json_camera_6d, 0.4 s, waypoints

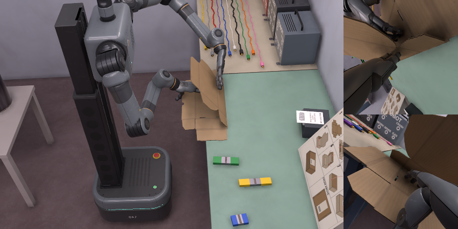R 111 -91 2098, 30 63 72, 95 -23 -20, 96, tips 17 -37 106, 32 130 106, 6 132 107, -21 131 104. L 314 -196 2021, 80 60 -8, 59 -76 25, 29, tips 57 -103 74, 34 -144 94, 6 -153 102, -22 -144 97. Base. Camera 2181, -7 -72 -69
{"right": {"position": [0.111, -0.091, 2.098], "rotation": [-0.035, -0.746, 0.665, 0.953, -0.226, -0.203], "gripper": 0.096, "thumb": [0.017, -0.037, 0.106], "index": [0.032, 0.130, 0.106], "middle": [0.006, 0.132, 0.107], "ring": [-0.021, 0.131, 0.104]}, "left": {"position": [0.314, -0.196, 2.021], "rotation": [-0.087, 0.247, 0.965, 0.594, -0.765, 0.249], "gripper": 0.029, "thumb": [0.057, -0.103, 0.074], "index": [0.034, -0.144, 0.094], "middle": [0.006, -0.153, 0.102], "ring": [-0.022, -0.144, 0.097]}, "base": [0.000, 0.000, 0.000]}

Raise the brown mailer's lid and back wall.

{"right": {"position": [0.109, -0.083, 2.105], "rotation": [-0.032, -0.747, 0.664, 0.967, -0.191, -0.168], "gripper": 0.096, "thumb": [0.017, -0.037, 0.106], "index": [0.032, 0.130, 0.106], "middle": [0.006, 0.105, 0.117], "ring": [-0.021, 0.130, 0.104]}, "left": {"position": [0.354, -0.205, 2.044], "rotation": [-0.229, 0.382, 0.895, 0.589, -0.677, 0.440], "gripper": 0.031, "thumb": [0.058, -0.103, 0.074], "index": [0.034, -0.148, 0.089], "middle": [0.006, -0.153, 0.102], "ring": [-0.022, -0.144, 0.097]}, "base": [0.000, 0.000, 0.000]}
